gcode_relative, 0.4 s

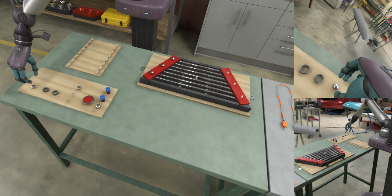R 706 -237 934, -3 -1 -100, 100 1 -3, 31, tips 15 24 125, 24 70 125, 6 70 125, -10 41 66, -21 39 59. Base. Camera 1105 404 1525, -61 -18 -77, -33 94 4

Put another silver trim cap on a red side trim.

G91 G1 X1.8 Y-4.5 Z-11.3 A0.0 B0.0 C0.0 S30.7
